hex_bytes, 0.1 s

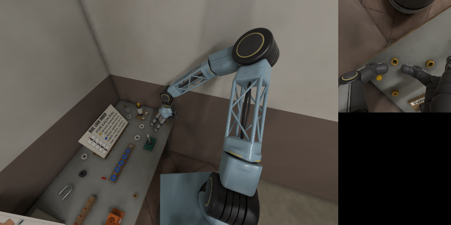R -14 792 582, -3 100 -1, -81 -3 -59, 28, tips 0 -27 158, 30 125 157, 0 24 160, -30 122 159. Base. Camera 819, 0 76 65, 100 0 0

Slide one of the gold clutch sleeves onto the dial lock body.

80B8048318007FF82FD698008087F38007ED80D8007F27F48007EE810800800800
